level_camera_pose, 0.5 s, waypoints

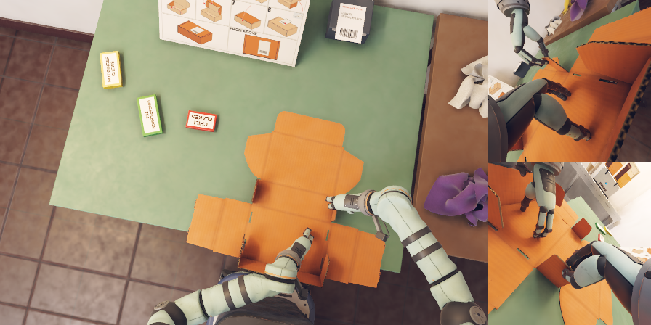R 255 1316 118, -1 100 0, -97 -1 24, 0, tips 14 38 100, 18 48 103, 3 49 103. L 151 1366 8, 1 100 1, -58 2 -81, 71, tips 13 2 105, 18 -81 105, 3 -82 105. Base. Camera 2160, 0 98 18, 100 0 0
R564829279499600500403499524000t500500500i500500500m500500500 L538841252501600501442502419071t500500500i500500500m500500500 B500500500

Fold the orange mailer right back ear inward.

R564829277501600503403500524000t502522488i498482492m501492497 L537844252500600500442500418056t503495501m499505501
